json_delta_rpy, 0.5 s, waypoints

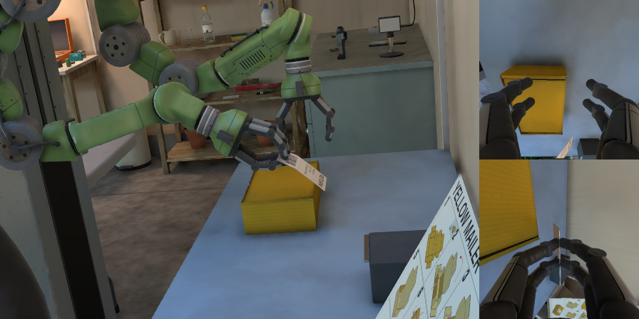R 496 -96 168, 86 4 -52, 52 3 86, 0, tips 18 -4 145, 18 6 146, -18 6 146, -18 -5 145. L 517 132 136, 3 -12 -99, 100 5 3, 83, tips 18 50 147, 18 -49 147, -18 -49 147, -18 49 147. Base. Camera 745 -1393 594, -24 92 -30, 97 21 -13

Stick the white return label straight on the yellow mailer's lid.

{"right": {"position": {"x": -51.4, "y": 86.2, "z": -4.3}, "rotation": {"roll": 0.7, "pitch": -3.0, "yaw": 0.3}, "thumb": {"thumb_x": 0.0, "thumb_y": 13.2, "thumb_z": -7.4}, "index": {"index_x": 0.0, "index_y": -20.3, "index_z": -11.2}, "middle": {"middle_x": 0.0, "middle_y": -19.7, "middle_z": -11.1}, "ring": {"ring_x": 0.0, "ring_y": 17.1, "ring_z": -9.0}}, "left": {"position": {"x": 0.5, "y": -0.3, "z": -0.1}, "thumb": {"thumb_x": 0.0, "thumb_y": -0.4, "thumb_z": 0.0}, "index": {"index_x": 0.0, "index_y": -0.9, "index_z": 0.0}, "middle": {"middle_x": 0.0, "middle_y": -0.4, "middle_z": 0.0}, "ring": {"ring_x": 0.0, "ring_y": 0.4, "ring_z": 0.0}}, "base": {"forward": 0.2, "left": 0.0, "turn_left": 0.0}}
